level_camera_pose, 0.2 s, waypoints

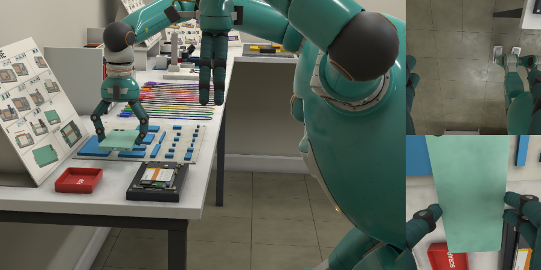R -184 425 1533, 1 100 1, 100 0 -7, 70, tips 0 -45 145, 12 42 147, -12 42 147. L 24 213 1088, 0 100 0, 9 0 100, 126, tips 0 75 145, 12 -74 147, -12 -74 147. Base. Camera 1251, 1 26 96, 100 -2 0
R454606633501600501600500493070t500500500i500500500m500500500 L506553522500600500509500600126t500500500i500500500m500500500 B500500500

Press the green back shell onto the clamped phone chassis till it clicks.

R461606623501600501600499493055t500509499i500491500m500493500
